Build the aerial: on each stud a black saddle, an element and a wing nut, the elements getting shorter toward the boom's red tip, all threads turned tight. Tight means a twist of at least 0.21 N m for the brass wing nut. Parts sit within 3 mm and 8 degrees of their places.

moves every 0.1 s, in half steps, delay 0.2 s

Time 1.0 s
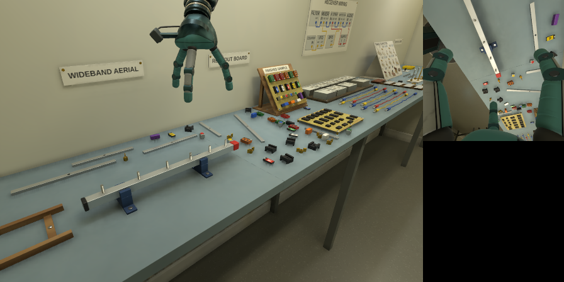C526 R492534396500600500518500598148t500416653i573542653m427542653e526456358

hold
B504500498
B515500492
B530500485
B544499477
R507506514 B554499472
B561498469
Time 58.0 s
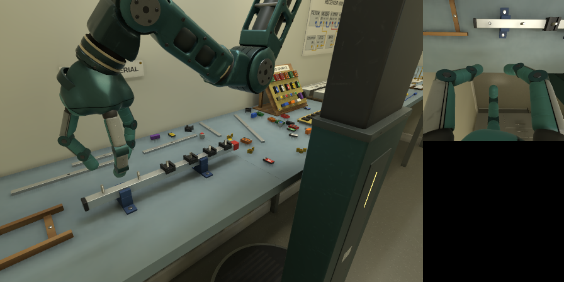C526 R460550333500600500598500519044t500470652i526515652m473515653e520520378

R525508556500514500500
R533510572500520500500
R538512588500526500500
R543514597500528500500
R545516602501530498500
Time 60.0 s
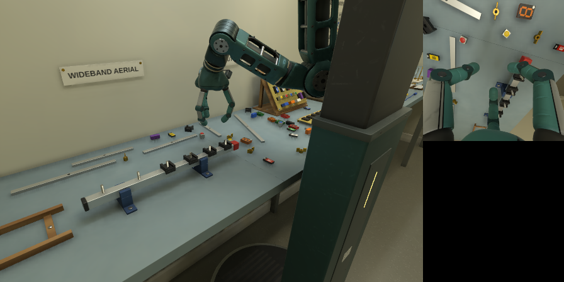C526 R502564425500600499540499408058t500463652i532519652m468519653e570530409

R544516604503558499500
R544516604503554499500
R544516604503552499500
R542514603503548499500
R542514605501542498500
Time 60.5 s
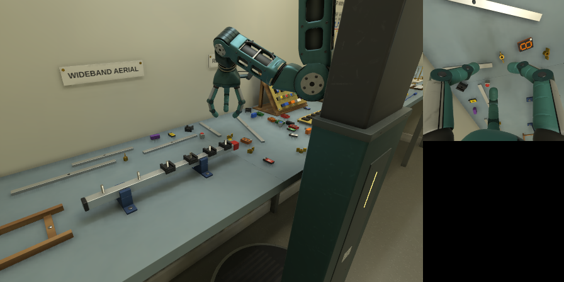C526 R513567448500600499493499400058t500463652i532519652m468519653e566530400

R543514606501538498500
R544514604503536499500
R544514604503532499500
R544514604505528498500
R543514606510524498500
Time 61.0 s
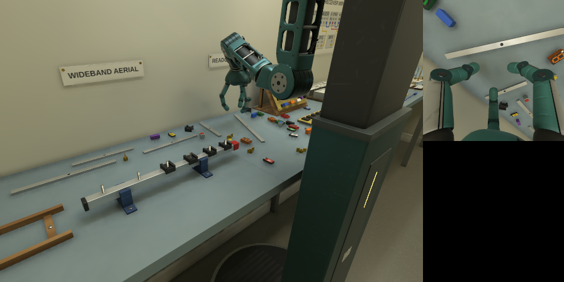C526 R526572477500600500453499412058t500463652i532519652m468519653e553532407

R542512605512522499500
R542512603512520499500
R537510592509516500500
R530510578507512499500
R521506558504508500500
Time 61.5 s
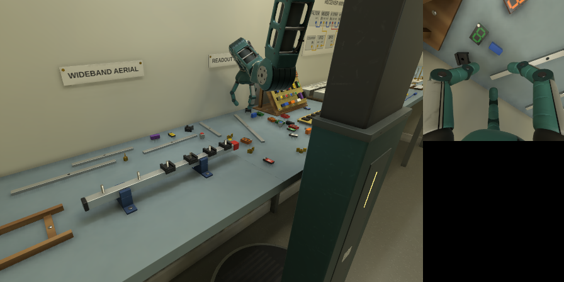C526 R536575501500600505437504423058t500463652i532519652m468519653e546530423

R515504538
R507500519503502499500
hold
hold
hold
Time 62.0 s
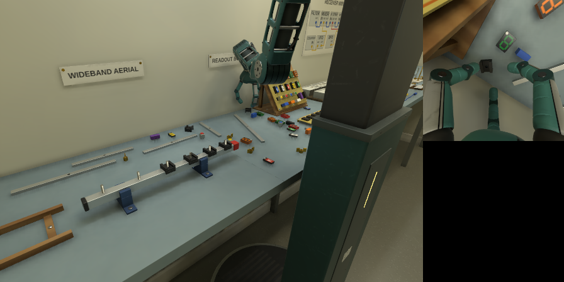C526 R542577514501600508431507428058t500463652i532519652m468519653e545528433

hold
hold
R499500502
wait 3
R504504506502500505500t500504500i496498500m505497500
R509508513502502510500
R511516514502502510500t500504500i496498500
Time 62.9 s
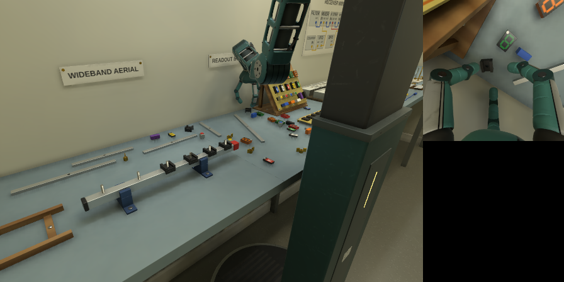C526 R542577515501600509432507427058t500463652i532519652m468519653e545528433

R507522514501500507500i497498499m503498499
R504532511t500505499i493496498m508496498
R502536510t500500501i499499500m501499500
R500532504t500500501i501501501m498501501
R499524502
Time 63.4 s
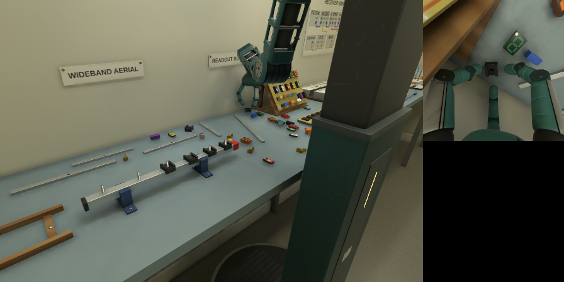C526 R544582518495599510431503428044t500468652i526515651m475515652e547528435

R500514500
R500506500
hold
hold
Rt500504500i498499500m503498500
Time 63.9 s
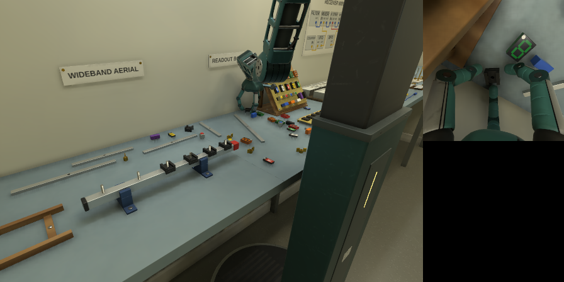C526 R544587519495599510431504428046t500468653i527516652m473516653e546527436

Rt500506500i493496500m505497500
Rt500506500i496498500
Rt500506500i496497500m505497500
Rt500503500m502499500
Rt500505498i494496498m506496498
Rt500508496i490494495m510494495
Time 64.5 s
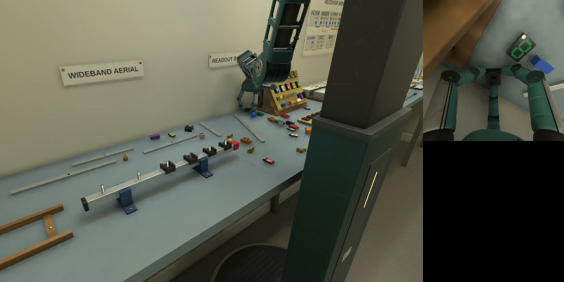C526 R544587519495599510431504428034t500475653i522513652m478513653e546527436

hold
Ri490494496
R501494498m507496497
R501488498t500508497i489493496
R499478497i489493495
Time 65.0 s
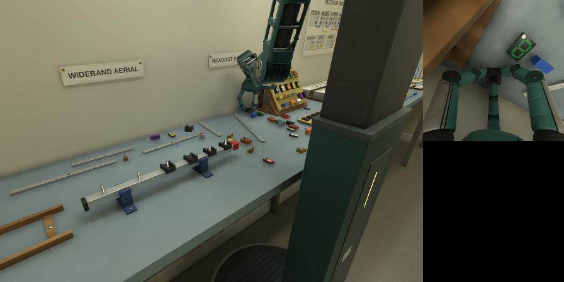C526 R544587519495599510431504428027t500477652i520512652m483510650e546527436

R498468495i489493495
R499460493i489493495
R501458494i489492495
R501472498i489492495
R500488500i489492495
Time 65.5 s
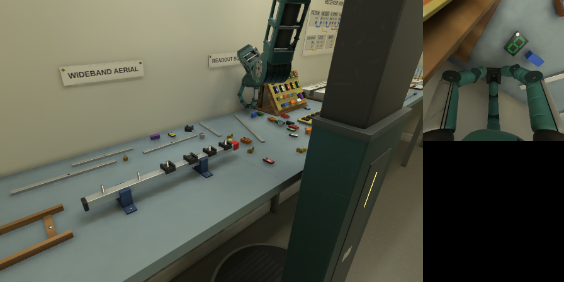C526 R543580518495599510431504428027t500477652i520512652m483510650e547528434

Rt500507497i492493495m502498499
Ri492493495
R499500497i492492495
R492496488i492492496
R485494475i492492496
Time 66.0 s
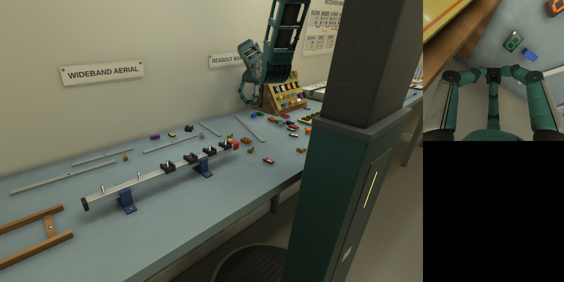C526 R543577517495599510431504428027t500477652i520512652m483510651e547528435

R475494458501494498500i492492496
R467496443501484498500i492492496m502499500
R458494423499476497500i492491496
R451492407495470496500i492491496
R446492398492466494500t500508497i491491495m502498499
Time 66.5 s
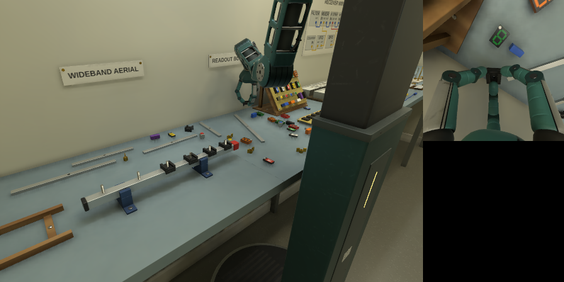C526 R539576509495599510434505425027t500477652i520512651m483510651e547530427

R444492397490464493500t500509496i490490494m504497498
R445492400490460493500t501510496i489489494m505497498
R445492400489456495500i488488493m505496497
R443492399491454496500i488488493
R444492397496452500500i488488493
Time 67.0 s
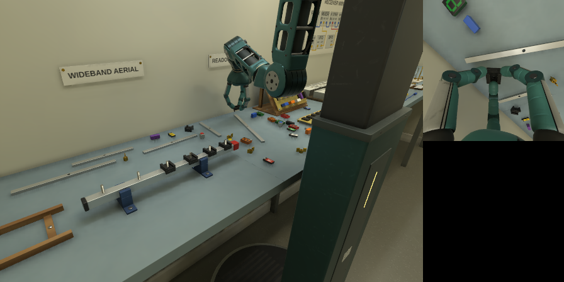C526 R525573484499600504461503408026t500478652i520512651m483510651e551532410

R445492395497446501500t501511496i488488494m504497498
R444492397497442501500i488488493m504497498
R444492397497440501500t501510496i489488494m504497498
R444492397497436501500t501510496i489488493m504497498
R443492399499434502500t501510496i489487493m504497498
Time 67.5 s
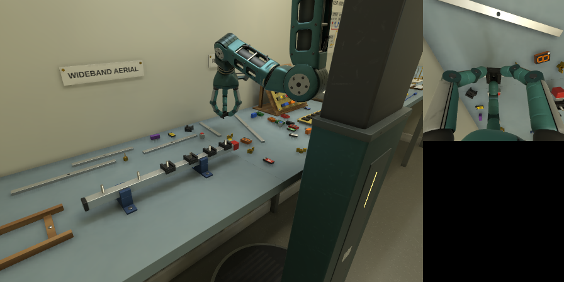C526 R511571457501600501505501400026t500478652i520512651m483510651e562531401

R441492398499434502500t501510496i488487493m504497498
R442492396497434501500t501510496i489487493m504497498
R444492397497434501500t501510496i489487493m503497498
R442492396497436501500i489487493m503497498
R443492394497438501500i489487493m503497498
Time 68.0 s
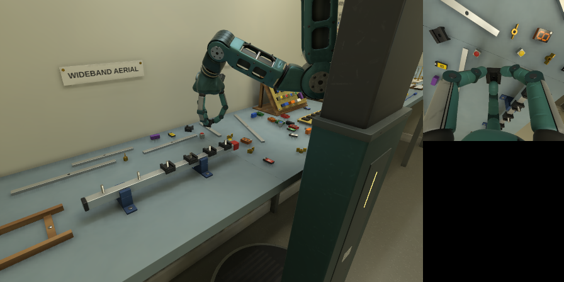C526 R497569431501600501559501419026t500478652i520511651m483510651e569530406

R442492396497442501500i489487493
R442492396497444501500i489487493
R441490393497448501500t501510496i489487494m503497499
R443490394496452498500t501510496i489487494m503497499
R442492396492456498500t501510495i489487493
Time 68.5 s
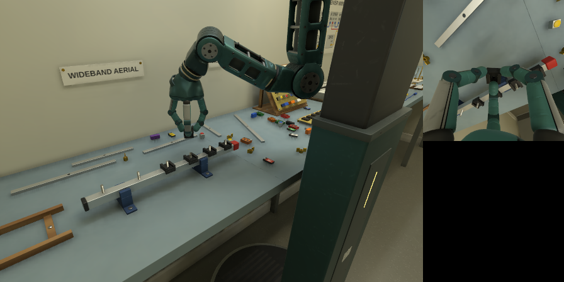C526 R482567405500600501592500461026t500478652i520511651m483510651e559532410

R443496399486458496500t501510496i489487493
R443498399482462496500t501510496i489487493m503497498
R444498401482466496500t501510496i489487493m503497498
R452502414486472498500t501510496i489487493m503497498
R461506431487478499500i489487493m502497498
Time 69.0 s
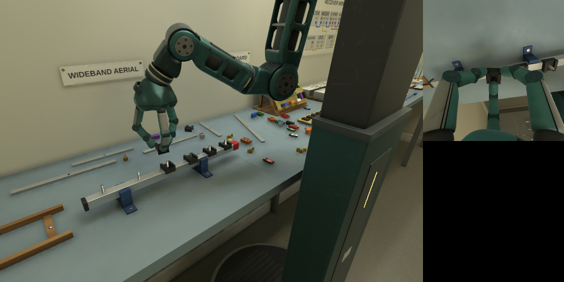C526 R468565378503600494600497500026t500478652i520511652m483510651e540531404

R475512453491486500500t501510496i489487494m502497499
R486512474497492503500t501510496i489487494m502497499
R493508490t501509496i491489494m501498499
Rt501507497i492491495m499499500
Ri492491495m499499500
